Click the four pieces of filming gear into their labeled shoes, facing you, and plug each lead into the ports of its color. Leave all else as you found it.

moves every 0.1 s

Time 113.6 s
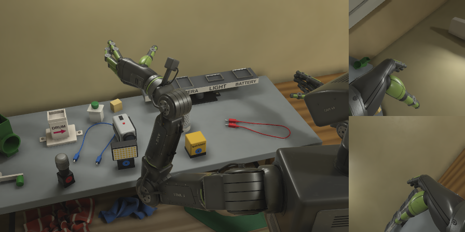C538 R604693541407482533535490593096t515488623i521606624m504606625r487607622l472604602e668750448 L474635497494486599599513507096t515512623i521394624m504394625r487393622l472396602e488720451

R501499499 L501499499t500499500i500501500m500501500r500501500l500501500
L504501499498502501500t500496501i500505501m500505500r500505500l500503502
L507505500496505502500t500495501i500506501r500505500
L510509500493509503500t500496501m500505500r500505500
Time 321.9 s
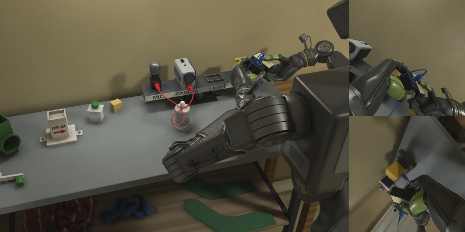C538 R581692574409468475465593510024t516526624i521565625m504565625r487565622l472563609e673699518 L572689563565507576571530436047t515485624i524424625m507424625r490458556l478458551e507703457

Rt502526491l501498499
Rt502526491i499484495m501491497r501495499l501497499
hold
Rl500499500
Rt501527491
hold
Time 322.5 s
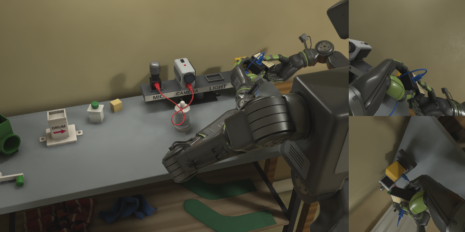C538 R581692574409468475465593510022t516526624i521564625m504564625r488564622l472561609e673699518 L572689563565507576571530436047t515485624i524424625m507424625r490458556l478458551e507703457

Lt502472495i499513498m499513497r499499500
Rm500492497r500495498l501498500 Lt501491501i500499501m499499500r500501502l500501501
Lt500513501i500486501m500482501r500501505l501502504
Lt500521500i500480500m500477500r500502509l501502505
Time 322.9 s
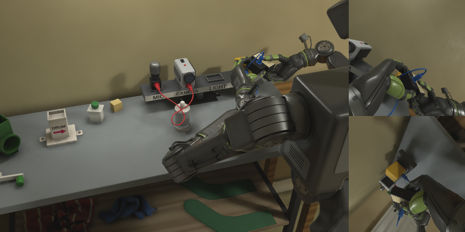C538 R581692574409468475465593510022t516526624i521564625m504564625r488564621l472560609e673699518 L572689563565507576571530436062t515491626i524415627m506413626r490459560l478460554e507703457

L500499499t500523498i500479498m500480499r500501507
Lt500511498i500489499m500491499
Lt500502499m500498499l500500502
Lr500500501
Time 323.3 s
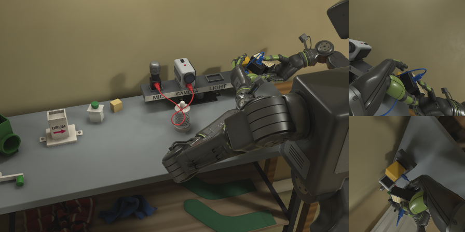C538 R581692574409468475465593510022t516526624i521564625m504564625r488564621l472560609e673699518 L572689563565507576571530436093t515507624i524399626m506399625r490460565l478460557e507703457

Ll500500502
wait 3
Ll501501501
hold
L498498496
Rt499527491r500497499l501500500 L494498491e499506488
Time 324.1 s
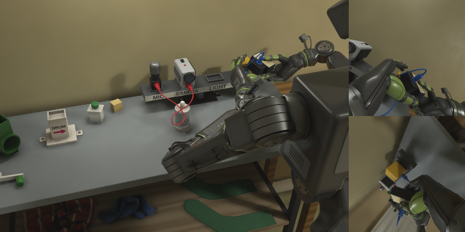C538 R581692574409468475465593510022t516526624i521564625m504564625r488564621l472560609e673699518 L572689562565507576571530436092t515507624i524399626m506400625r490460566l479461560e506703457

Re502498502 L490498487e500509481
L489498486e500508479
L489496485e499505480
L487495484e497504478
